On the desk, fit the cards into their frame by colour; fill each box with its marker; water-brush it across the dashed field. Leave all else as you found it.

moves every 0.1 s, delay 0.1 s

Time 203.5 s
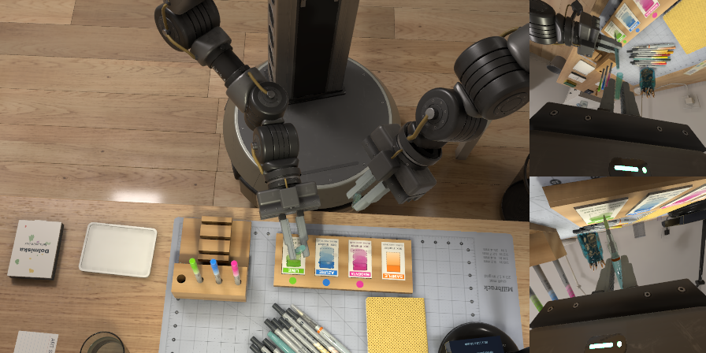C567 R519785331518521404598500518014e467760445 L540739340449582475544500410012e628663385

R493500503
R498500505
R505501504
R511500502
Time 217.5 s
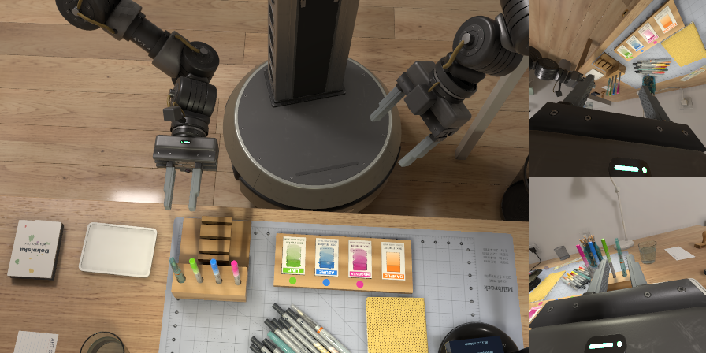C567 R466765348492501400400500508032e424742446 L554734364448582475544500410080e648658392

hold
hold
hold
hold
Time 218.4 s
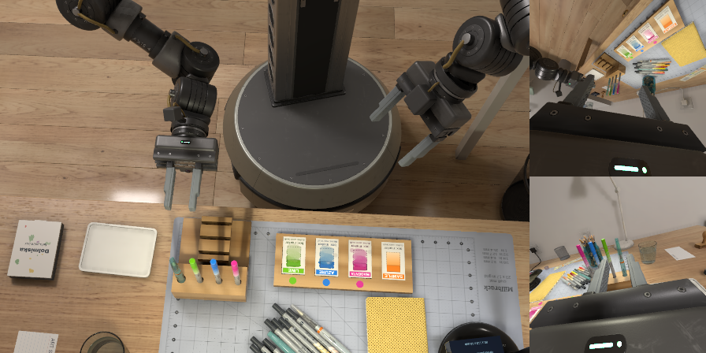C567 R466765348492501400400500508032e425742446 L554734364448582475544500410080e648658392

done
